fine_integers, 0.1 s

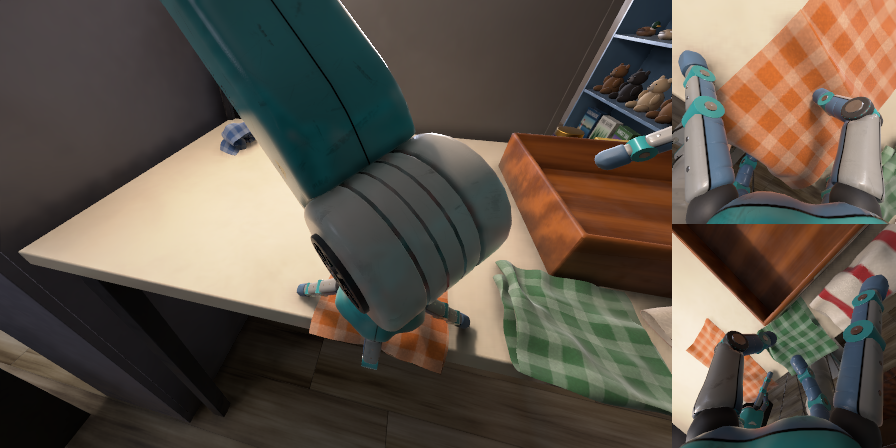R 401 -237 172, 28 0 -96, -96 2 -28, 26, tips 0 -20 123, 90 0 114, 0 20 123, -96 0 109. L 344 18 2, 41 1 -91, 91 2 41, 80, tips 0 47 123, 90 0 114, 0 -47 123, -94 0 111. Base. Head 14 40. Camera 159 21 280, 74 19 -65, 25 -97 0
40110,-23709,17167,-20539,20864,-2859,2624,0,-1967,12289,8986,0,11392,0,1997,12299,-9589,0,10886,34369,1800,184,19713,20161,4313,8007,0,4677,12342,9016,0,11370,0,-4670,12323,-9359,0,11090,0,0,0,2485,7006

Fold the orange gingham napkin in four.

40111,-23724,17164,-20539,20865,-2857,2609,0,-1955,12287,9331,0,11066,0,2009,12296,-9558,0,10917,34336,1795,157,19713,20160,4320,7111,0,3877,12342,9617,0,10869,0,-3870,12323,-9604,0,10851,0,0,0,2483,6993
